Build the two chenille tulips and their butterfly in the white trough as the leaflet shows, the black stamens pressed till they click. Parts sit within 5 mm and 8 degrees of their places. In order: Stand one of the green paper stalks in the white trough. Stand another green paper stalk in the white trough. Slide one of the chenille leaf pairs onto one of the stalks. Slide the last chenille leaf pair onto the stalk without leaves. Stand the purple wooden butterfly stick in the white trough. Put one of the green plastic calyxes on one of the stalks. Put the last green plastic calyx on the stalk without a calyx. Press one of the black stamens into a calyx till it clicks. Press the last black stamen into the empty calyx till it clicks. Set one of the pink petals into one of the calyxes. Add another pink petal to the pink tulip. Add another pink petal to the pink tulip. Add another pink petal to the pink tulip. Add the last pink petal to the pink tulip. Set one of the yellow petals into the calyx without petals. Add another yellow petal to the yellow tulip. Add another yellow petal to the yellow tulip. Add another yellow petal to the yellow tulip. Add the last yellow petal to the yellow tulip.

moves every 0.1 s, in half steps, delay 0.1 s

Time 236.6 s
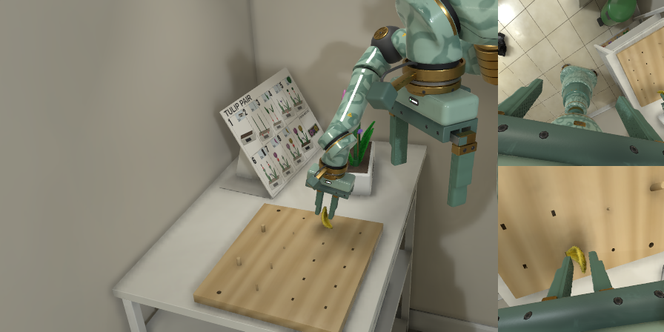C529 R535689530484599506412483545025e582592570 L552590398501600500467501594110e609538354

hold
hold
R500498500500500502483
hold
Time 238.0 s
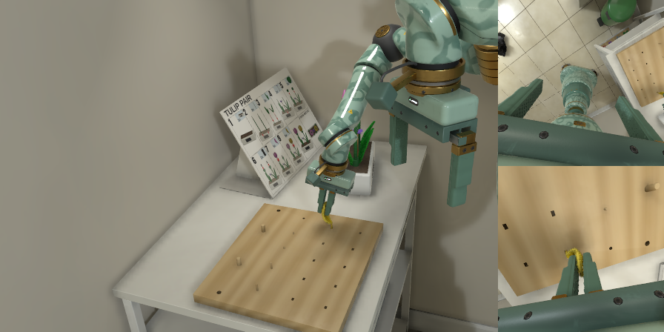C529 R534685531484598506413482546009e584591571 L552590398501600500467501594110e609538354

R497414552
R497420568500498500500e565480525
R499424577500496500500e565488525
R501428579e561490521
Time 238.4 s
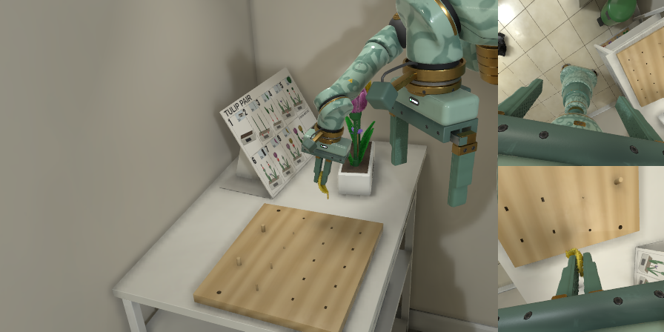C529 R533667541483598506412482544009e596585577 L552590398501600500467501594110e609539354

R502430584500496500500e556492516
R506434584500496500500
R512436585502496500500
R514436586502496500500
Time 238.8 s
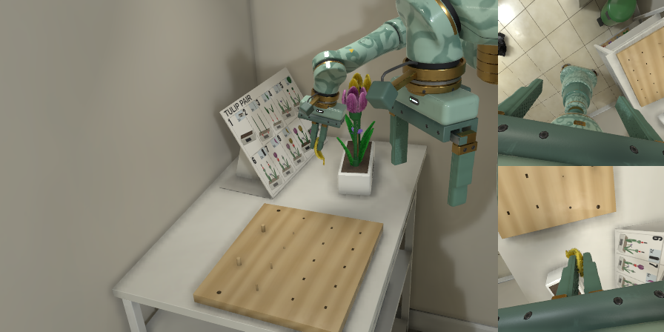C529 R534652559482598506411482541009e609583580 L552590398501600500467501594110e609539354

R516436584500496500500
R521438583500496500500
R526440584502496500500e534492502
R528440584502496500500e528494501
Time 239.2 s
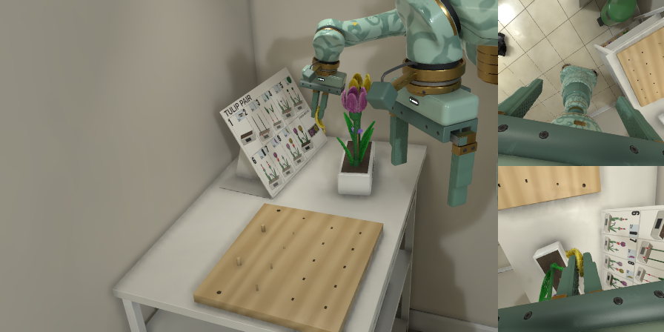C529 R537638578482598506409481538009e618580581 L552590398501600500467501594110e609539354

R533442583500496500500
R537446583500494500500
R541448582
R545450581502496502500
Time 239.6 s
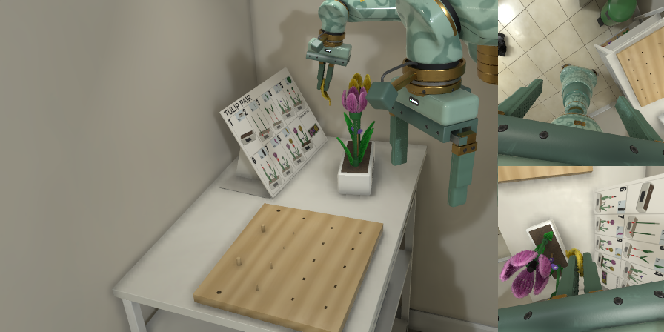C529 R544625596481598505408480534009e625578581 L552590398501600500467501594110e609539354

R551454580502494502500
R555460580e521484495
R552472574502496500500e515490496
R550490565502496500500e512494498
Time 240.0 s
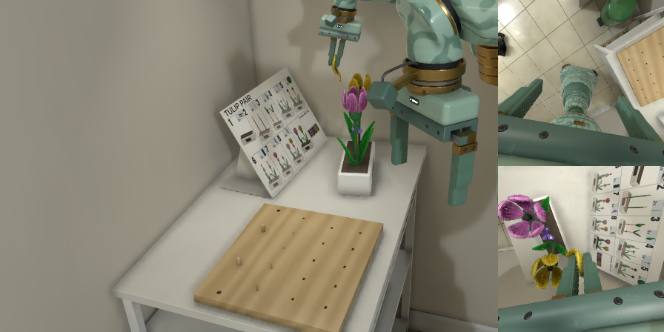C529 R555615614480598506407479531009e630573581 L552590398501600500467501594110e609539354

R533522542e510506500
R519546519502498500500e512520502
R507544505e510522502
R502532500
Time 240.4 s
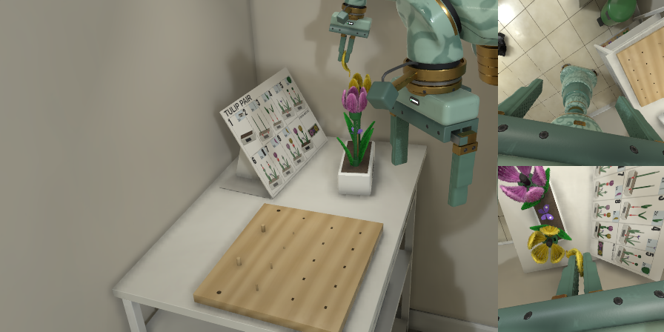C529 R562618624479598506407478529009e632575581 L552590398501600500467501594110e609539354

R500518500
R500508500
hold
hold
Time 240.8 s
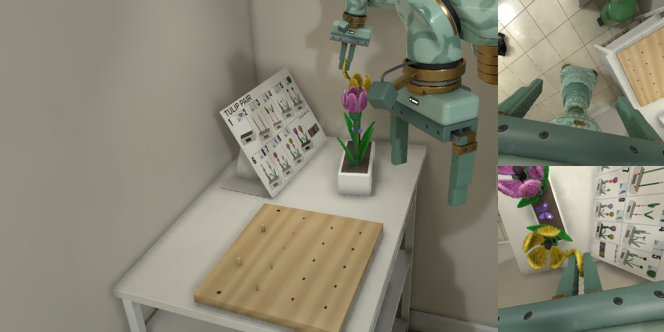C529 R563623625479598506407478528008e633577581 L552590398501600500467501594110e609539354

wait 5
R503502496
R503504492498502500500
R503504492498504500500
R506504491498504498500
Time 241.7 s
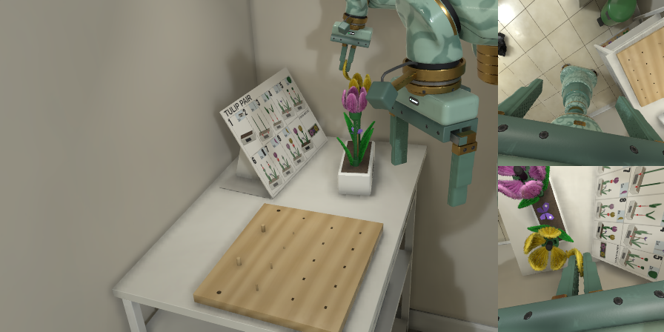C529 R563624624479598506407478529008e634577581 L552590398501600499467501594110e609539354

R506504491
R506504491500504500500
R506504491498504500500
R506504491498504500500
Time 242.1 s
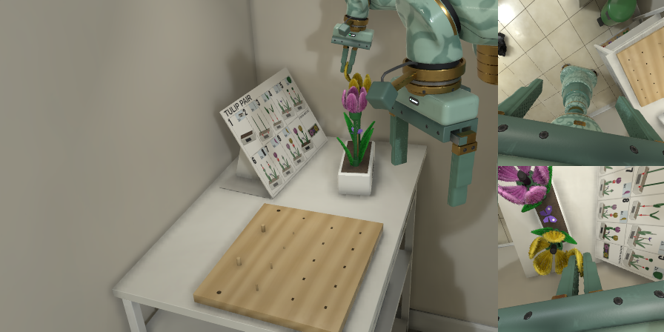C529 R564625622480598506408479532008e635577580 L552590398501600499467501594110e609539354

R504506490
R503506492500502500500
R503506492498502500500
R503508492498502500500
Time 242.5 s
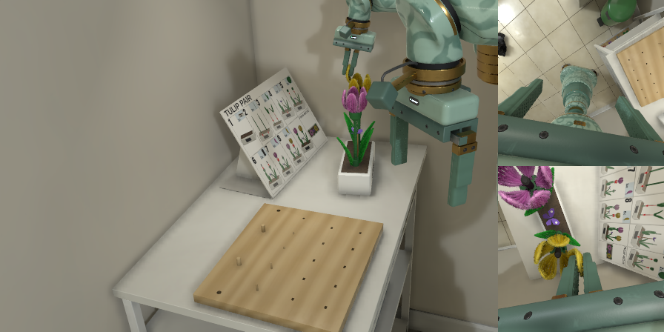C529 R565627620480598505408480534008e637578580 L552590398501600499467501594110e609539354

R503508494
R503508496
R502508498
R502508500
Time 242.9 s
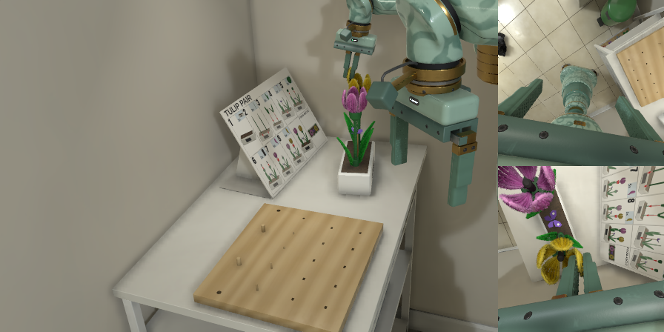C529 R565629619480598505409480535008e638579580 L552590398501600499467501594110e609539354

R502508502
R502508502
R502508500
R500508500
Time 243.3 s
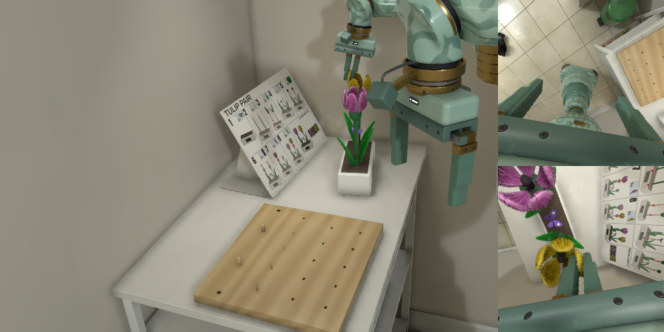C529 R565631619481598504409480535008e638579580 L552590398501600500467501594110e609539354

R500506498
R500506498500502498500e500510500
R502508500
R500508500500500500500
